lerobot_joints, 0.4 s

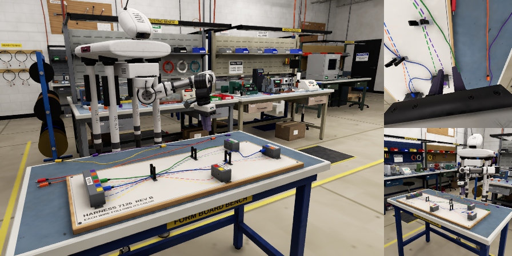R joints -61 102 84 115 82 97 43, 681 45 134, 2 15 -99, -99 15 0, 21. Torso joints 614. Base. Camera 1488 -805 437, -71 66 -25, 68 73 -1
{"j1.pos": -60.6, "j2.pos": 102.1, "j3.pos": 83.8, "j4.pos": 115.3, "j5.pos": 82.4, "j6.pos": 96.6, "j7.pos": 43.4, "grip.pos": 19, "t1.pos": 614.2, "forward.pos": 0.0, "left.pos": 0.0, "turn_left.pos": 0.0}

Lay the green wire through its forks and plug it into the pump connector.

{"j1.pos": -71.0, "j2.pos": 103.2, "j3.pos": 85.4, "j4.pos": 114.4, "j5.pos": 87.7, "j6.pos": 96.6, "j7.pos": 54.0, "grip.pos": 19, "t1.pos": 614.2, "forward.pos": 0.0, "left.pos": -0.1, "turn_left.pos": 0.0}
